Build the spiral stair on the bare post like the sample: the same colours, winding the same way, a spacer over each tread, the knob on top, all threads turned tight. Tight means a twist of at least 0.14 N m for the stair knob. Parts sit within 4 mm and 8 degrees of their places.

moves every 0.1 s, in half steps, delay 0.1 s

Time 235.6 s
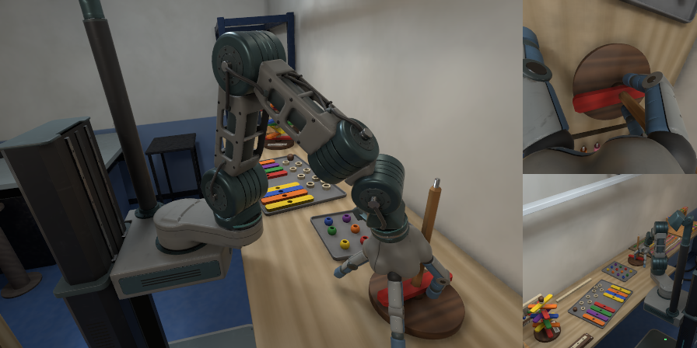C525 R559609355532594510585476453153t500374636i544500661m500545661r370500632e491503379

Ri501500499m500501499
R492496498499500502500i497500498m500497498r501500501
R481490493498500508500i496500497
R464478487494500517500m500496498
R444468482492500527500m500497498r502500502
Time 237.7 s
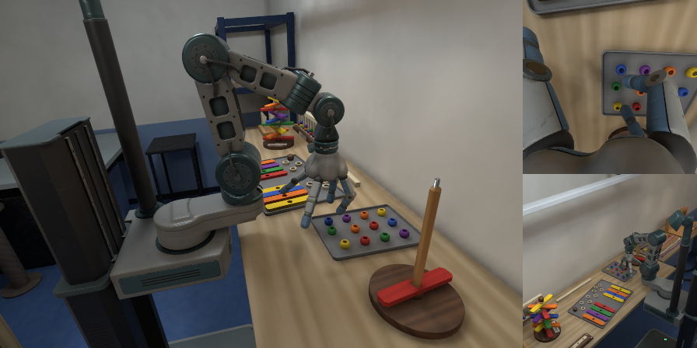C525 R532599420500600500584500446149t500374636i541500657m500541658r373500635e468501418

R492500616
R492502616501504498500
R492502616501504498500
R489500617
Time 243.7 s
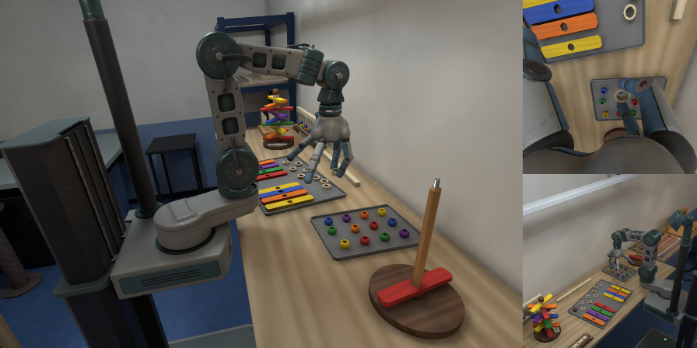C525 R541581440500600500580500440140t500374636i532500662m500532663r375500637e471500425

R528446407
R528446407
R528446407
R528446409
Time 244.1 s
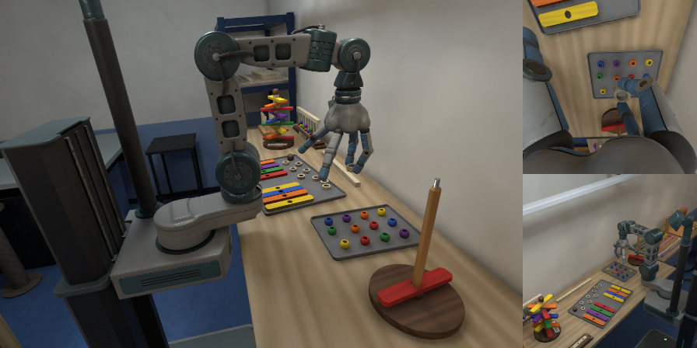C525 R546569420500600500580500440140t500374636i532500662m500532663r375500637e474500419

R528446409
R527444406
R527446406
R528448407
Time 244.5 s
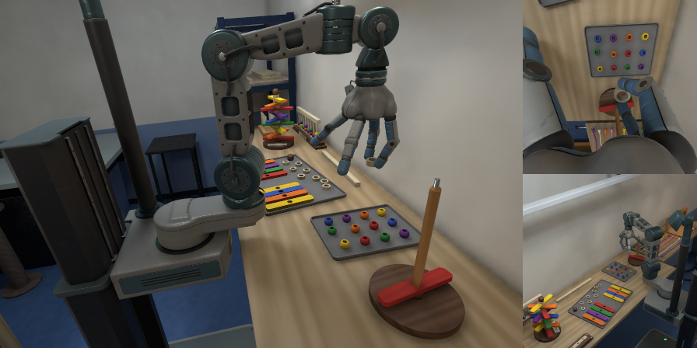C525 R552558401500600500580500440140t500374636i532500662m500532663r375500637e481500412

R528450407
R530454404
R530462399
R531472397
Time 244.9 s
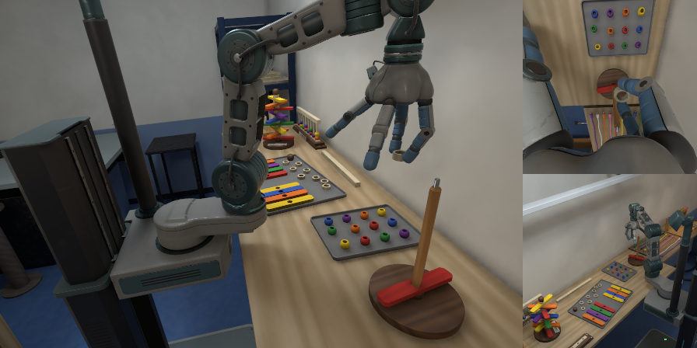C525 R557547381500600500580500440140t500374636i532500662m500532663r375500637e491502402

R532482396
R532494400
R529502412
R523506433
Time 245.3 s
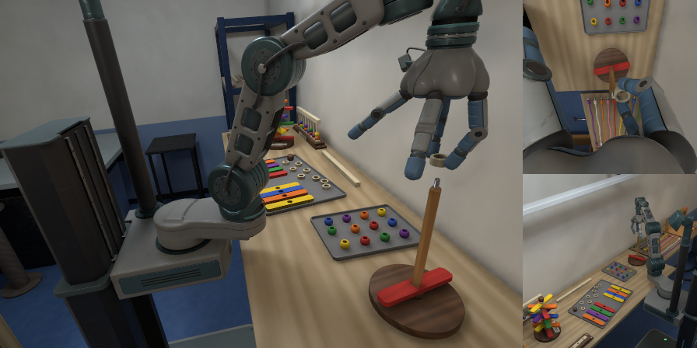C525 R563542359500600500580500440140t500374636i532500662m500532663r375500637e504506387

R514506456
R508504477
R504502491
hold
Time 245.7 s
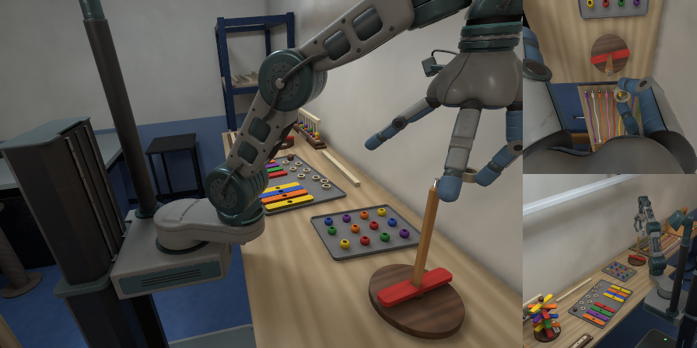C525 R567543349500600500580500440140t500374636i532500662m500532663r375500637e510511379

hold
hold
hold
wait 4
R490502511
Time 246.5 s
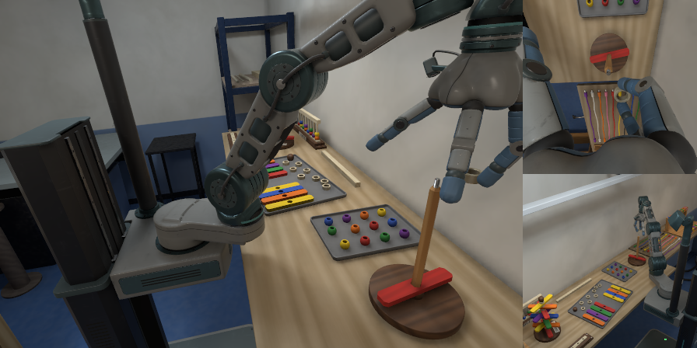C525 R567544349500600500580500440140t500374636i532500662m500532663r375500637e510511378

R478504523
R469504534
R465506537
R475518526
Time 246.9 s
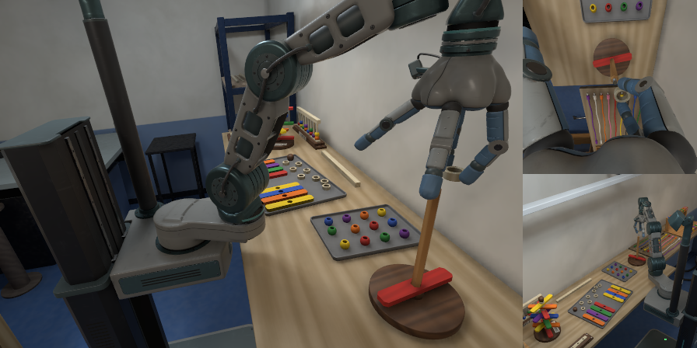C525 R562544354500600500580500440140t500374636i532500662m500532663r375500637e504507383

R484526515
R496528505
R499524502
R500520500
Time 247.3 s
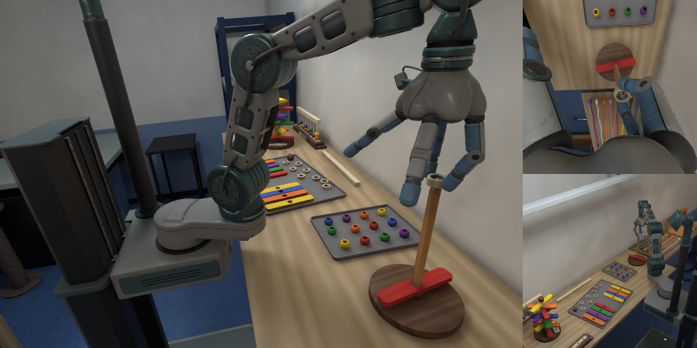C525 R560550356500600500580500439140t500374636i532500662m500532663r375500637e498504389

R500516500
R500510500
R500504500
hold
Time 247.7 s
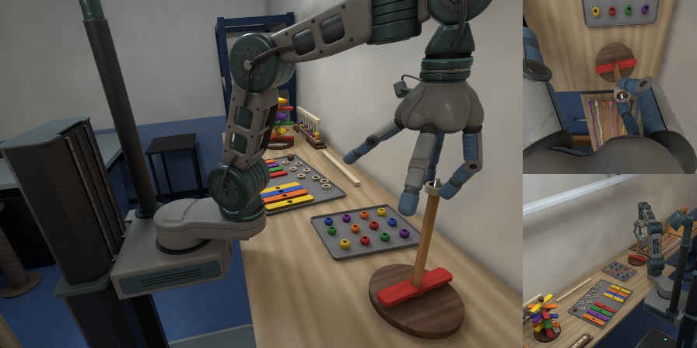C525 R560553356500600500580500439140t500374636i532500662m500532663r375500637e497504389

hold
R500516500
R500538500
R500564500
R500578500
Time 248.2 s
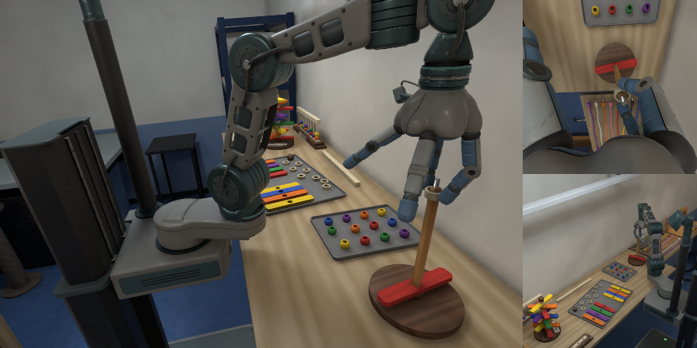C525 R560556356500600500580500439140t500374636i532500662m500532663r375500637e497504390

R498572499499500497500
R498558499501500494500
R496540500503500484500
R496528500503500475500
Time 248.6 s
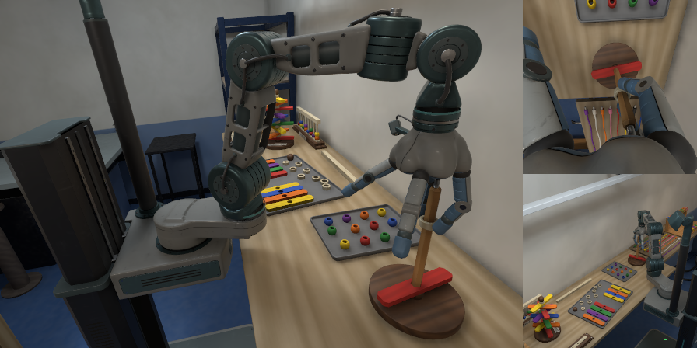C525 R560571356502600500580499440140t500374636i532500662m500532663r375500637e495503391

R494520499505500471500
R494520499505500471500
R496522500504500473500
R496522500503500475500
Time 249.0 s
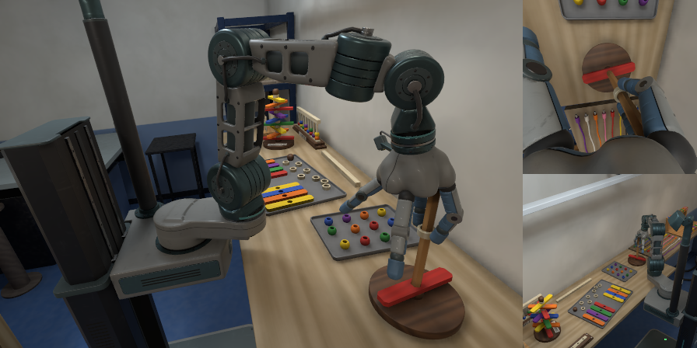C525 R559576356520598503578485439140t500374636i532500662m500532663r375500637e487501393

R496534500502500481500
R498550499502500490500
R500572500502500496500
R500586500
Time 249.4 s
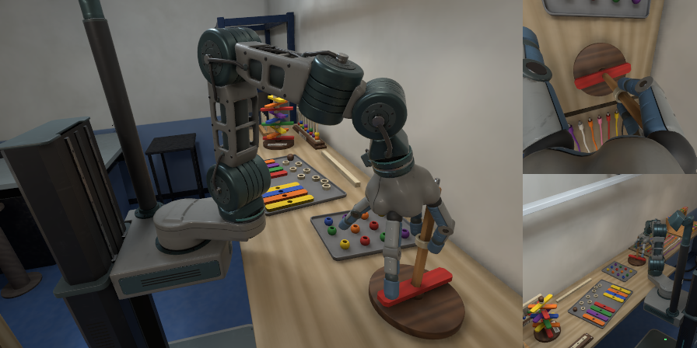C525 R559583356534594504575476439140t500374636i532500662m500532663r375500637e483501394

R500588500
R500580500
R499560502
R497538501
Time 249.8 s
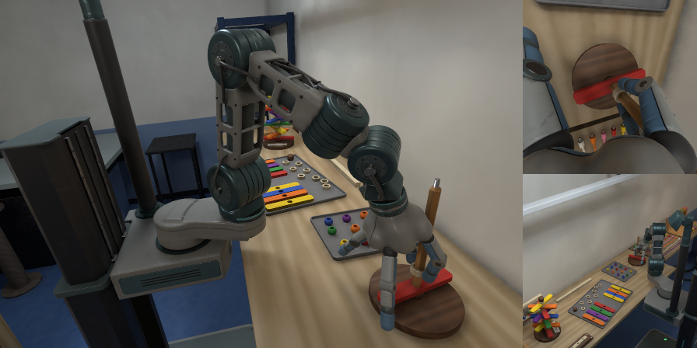C525 R559601356534594505575476439140t500374636i532500662m500532663r375500637e489502389

R497516501
hold
R500500500
hold
hold
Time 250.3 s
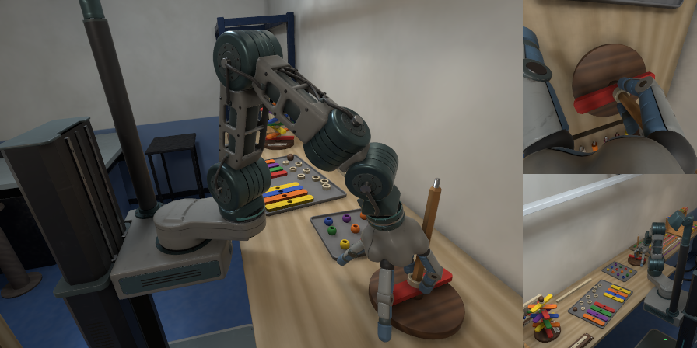C525 R559606356534594505575476439140t500374636i532500662m500533663r375500637e491502388

Ri503500499m500503499
hold
hold
Ri505500500m500505500
Ri503500499m500503499
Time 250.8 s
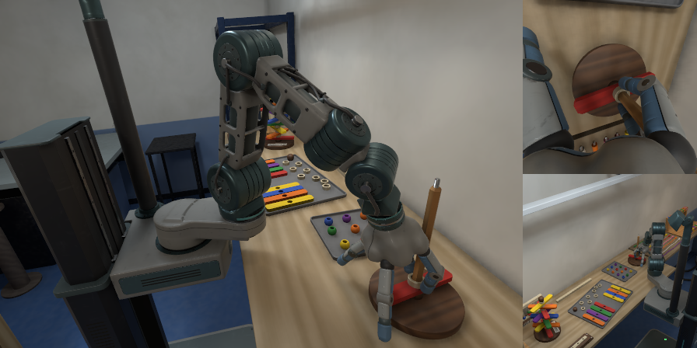C525 R559606356534594505575476439142t500374636i534500661m500535662r375500637e491502388

Ri503500499m500503499
Ri503500499m500503499
Ri503500499m500503499
Ri503500499m500503499
Ri503500499m500503499
Ri503500499m500503499
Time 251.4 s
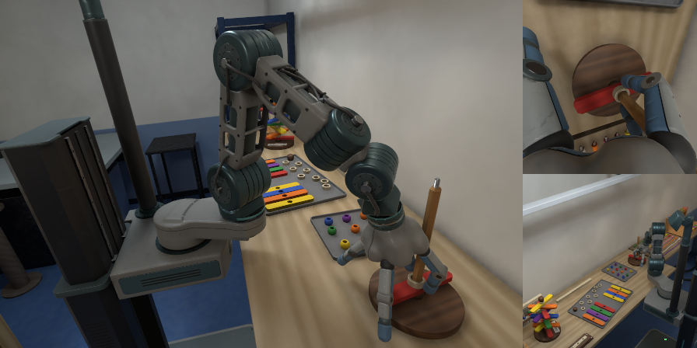C525 R559606356534594505575476439148t500374636i540500660m500541660r375500637e491502388

Ri503500499m500503499
hold
R496498498499500502500i499500498m500498498
R488492497498500508500
R477482498498500519500
R464472496497500530500
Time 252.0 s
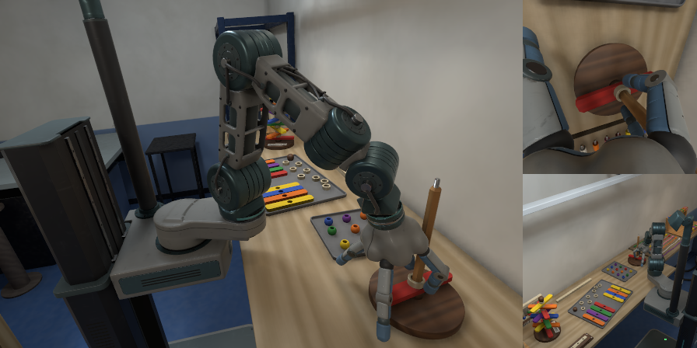C525 R558606356532595504576477439149t500374636i542500658m500542658r375500637e490502388

R455466501495500533500
R449466509494500535500
R449472533494498531500
R449482565496498522500
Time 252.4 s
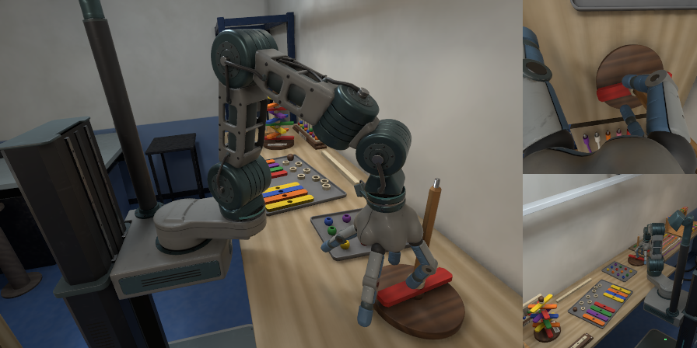C525 R548599356511599501579492439148t500374636i541500657m500541658r375500637e489502392

R452490592496498514500
R455496605495498506500
R458500608496496503500
R460502607497496501500
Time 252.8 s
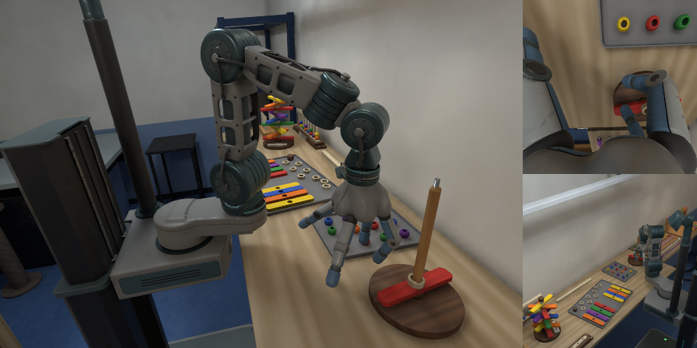C525 R538597373500600498580498441148t500374636i541500657m500541658r375500637e481500405

R460502607499496502500
R460500607499496502500
R460500607497498501500
R460500607497498501500
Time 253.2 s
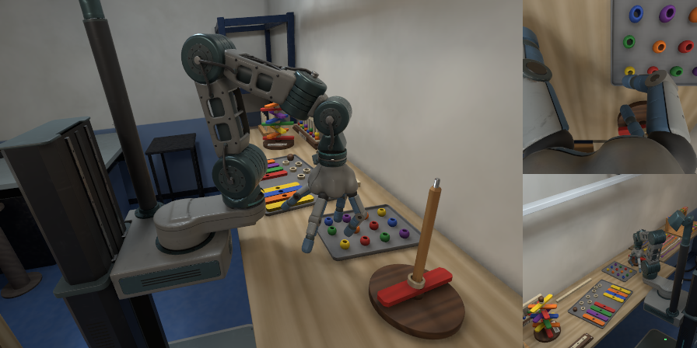C525 R530597395500600496582497443148t500374636i541500657m500541658r375500637e467501418

R460502607498496504500
R460502607499496502500
R460502607497496501500
R460500607
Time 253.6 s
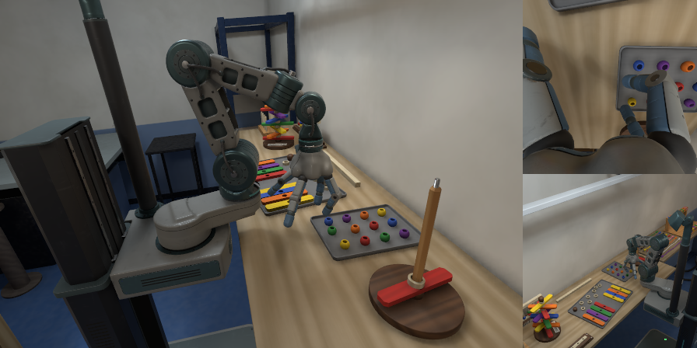C525 R522597417500600493583497445148t500374636i541500657m500541658r375500637e456503425

R460500607499496502500
R461500605499496502500
R461500605497496501500
R461502605
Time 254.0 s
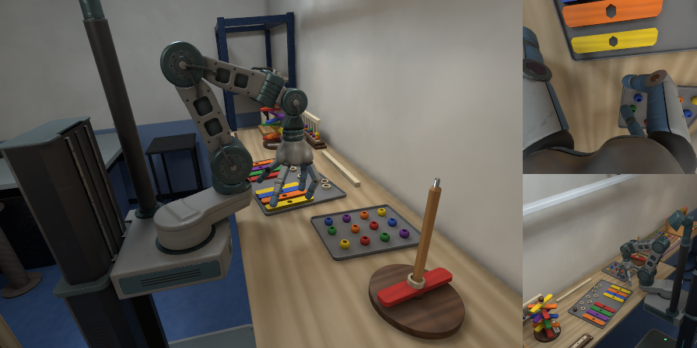C525 R513597440500600491584496446148t500374636i541500657m500541658r375500637e450503428

R460502607498498499500
R460502607497496501500
R460500607
R461500605500496500500
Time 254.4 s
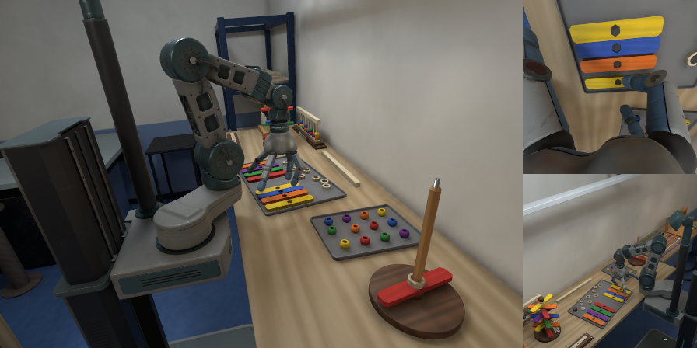C525 R505598462500599488585494448148t500374636i541500657m500541658r375500637e451501434

R461500605500496500500
R460500607497496501500
R461502605
R461502605500496500500
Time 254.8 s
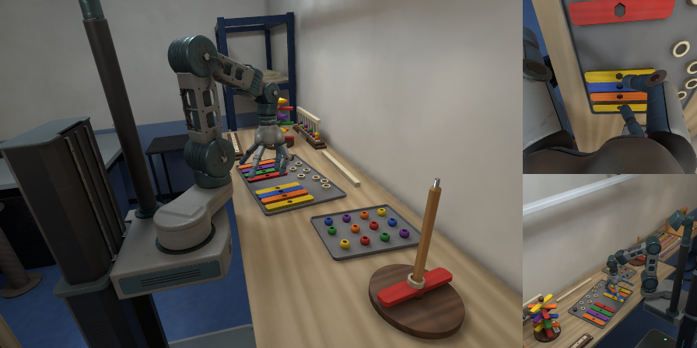C525 R496598484500599486586493450148t500374636i541500657m500541658r375500637e454500446

R461500605500496500500
R460500607498496499500
R462502608498496499500
R460502607
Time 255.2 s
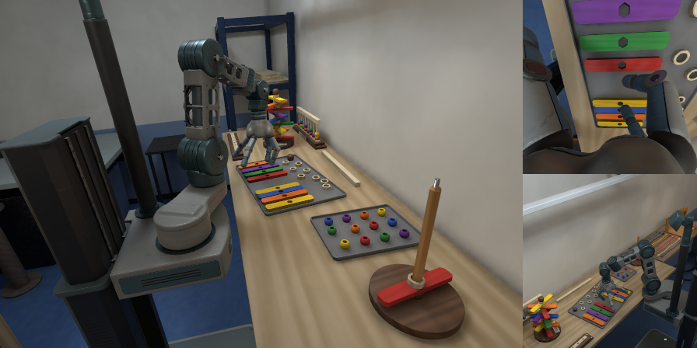C525 R488598507500599484587492452148t500374636i541500657m500541658r375500637e455502461

R462502604499498502500
R465502598499496502500
R473514580
R481534553500498500500
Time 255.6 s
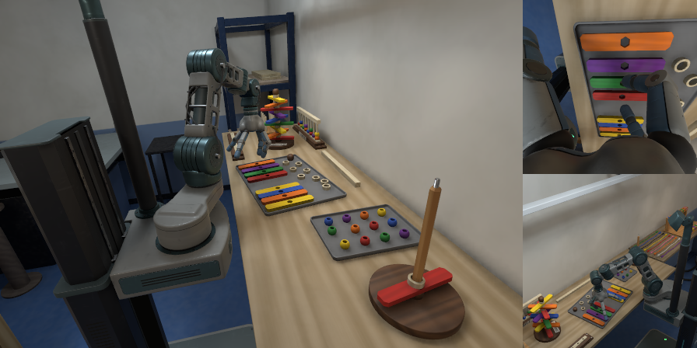C525 R480598528500598482589492454148t500374636i541500657m500541658r375500636e455509477

R491542529
R497538512
R500524500
hold
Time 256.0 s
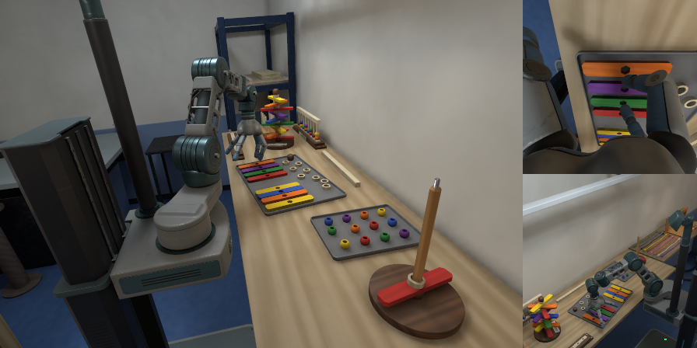C525 R477606536500598481589491455148t500374636i541500657m500541658r375500636e455514485

hold
hold
hold
hold
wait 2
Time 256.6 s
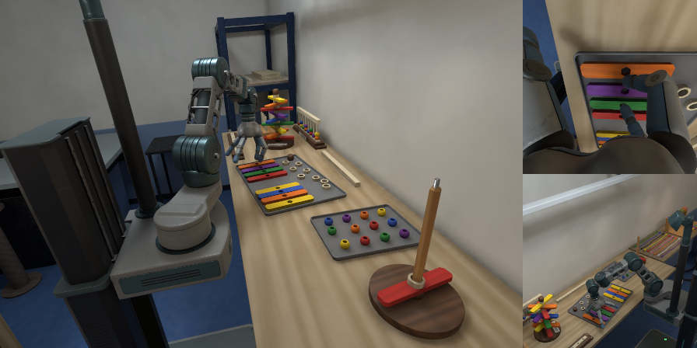C525 R477607536500598482589492455148t500374636i541500657m500541658r375500636e456514485

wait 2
R499512502
R498524504
R498530504
R500528500
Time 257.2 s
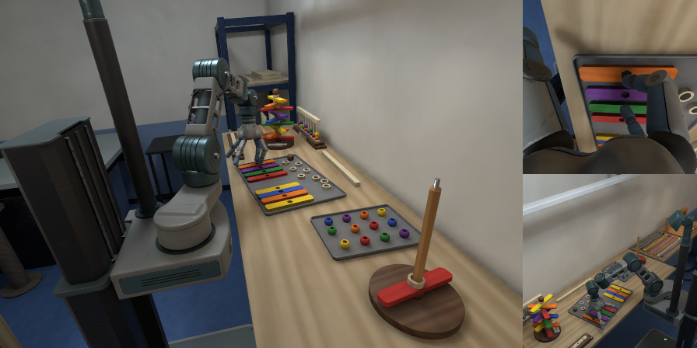C525 R477610537500598482589492455148t500374636i541500657m500541658r375500636e456515486

R503518488
R507506477
R511500468
R513500464i500500501
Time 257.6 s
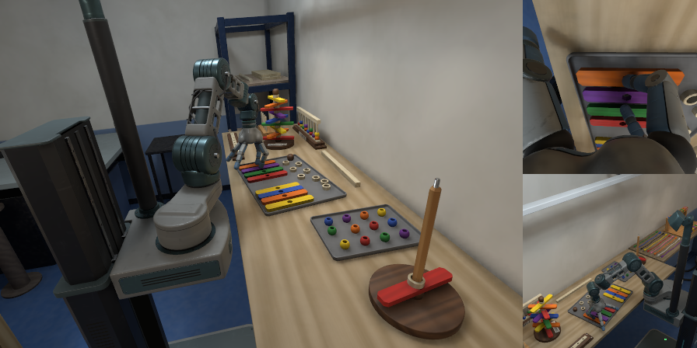C525 R478613534500598482589492455148t500374636i541500657m500541658r375500636e456515486

R513500464
R513500464
R512502466498500499500
R509502471i498500500
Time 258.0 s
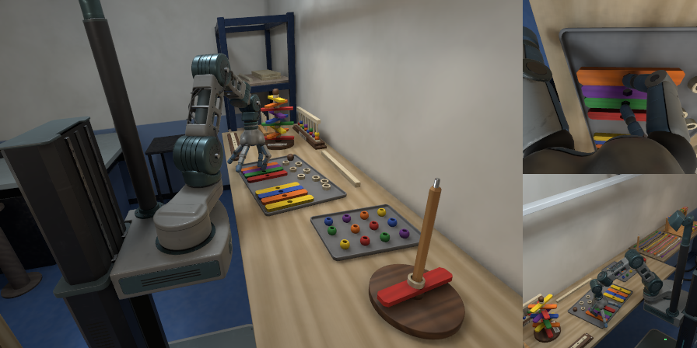C525 R480613527500598483589492455148t500374636i542500658m500541658r375500636e457512481

R501500494i497500500
R494502517i497500499
R489502532i497500499
R487500536i499500498
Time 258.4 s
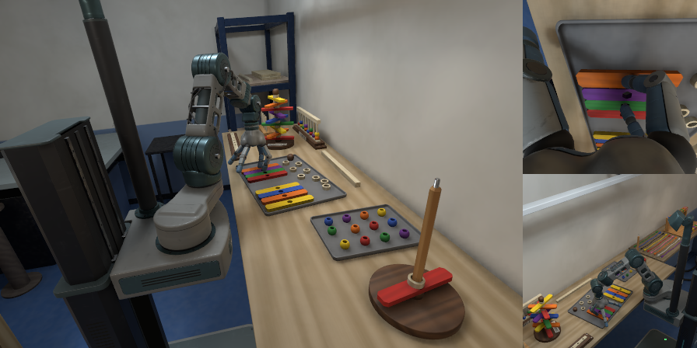C525 R480613527501598482589491455148t500374636i539500657m500541658r375500636e457511481

R488500534i502500499
R489498532i504500500
R495486520i505500502
R499474506504500500500i507500503
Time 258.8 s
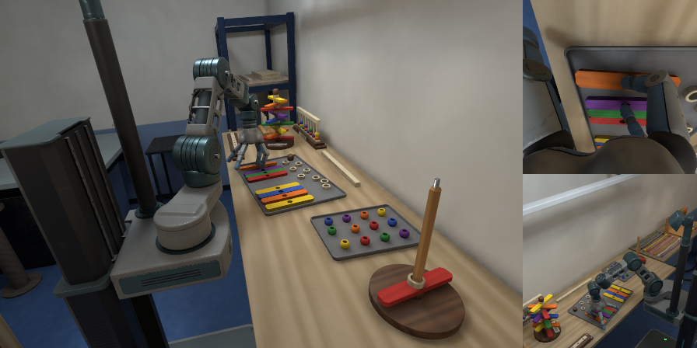C525 R478613533501598481589491455148t500374636i539500656m500541658r375500636e456514485

R499472506511500501500i506500503
R498480514515500501500i501500501
R496486522520500500500i498500499
R497490525521500501500i497500499
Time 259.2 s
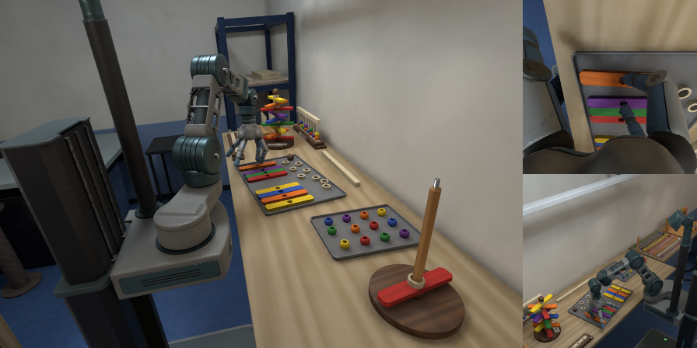C525 R478608536501599489589495455148t500374636i544500659m500541658r375500636e456512482

R496498518517500501500i497500499
R499504511511500501500
hold
hold
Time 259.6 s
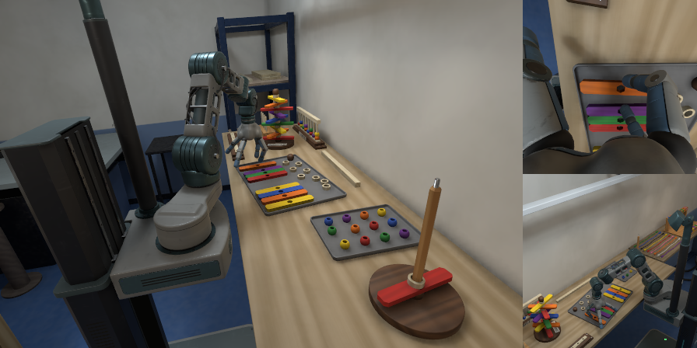C525 R477608540500600500589500454148t500374636i541500658m500541658r375500636e455510479

R500500500
hold
hold
hold
hold
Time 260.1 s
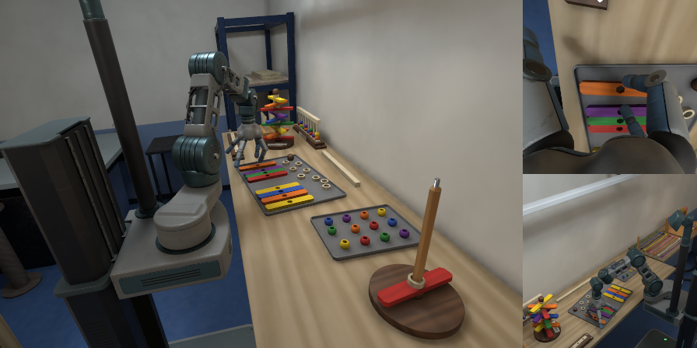C525 R477608540500600500589500454148t500374636i541500658m500541658r375500636e456510479

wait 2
R499506497500504500500
R500516496500506500500
R499524497500508500500
R499528497500506500500
